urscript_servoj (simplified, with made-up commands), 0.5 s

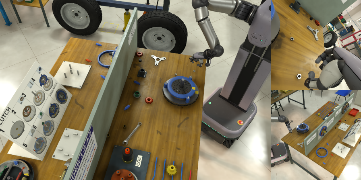R joints 115 44 34 129 71 88 -10, 357 -236 72, 0 -5 -100, 6 -100 5, 14, tips 14 20 91, 14 58 91, 5 37 62, -8 34 55. Torso joints 798. Base. Camera 1463 282 1244, -46 -43 -78, -69 73 0
servoj([2.0043, 0.7594, 0.5860, 2.2552, 1.2387, 1.5433, -0.1672])
rq_move(209)
set_thumb([0.014, 0.020, 0.091])
set_index([0.014, 0.058, 0.091])
set_middle([0.005, 0.037, 0.062])
set_ring([-0.008, 0.034, 0.055])
set_torso([0.798])
set_base([0.000, 0.000, 0.0000])

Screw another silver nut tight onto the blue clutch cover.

servoj([1.9229, 0.7454, 0.4992, 2.2964, 0.9916, 1.4751, -0.1887])
set_index([0.014, 0.059, 0.091])
set_base([0.000, 0.000, 0.0003])
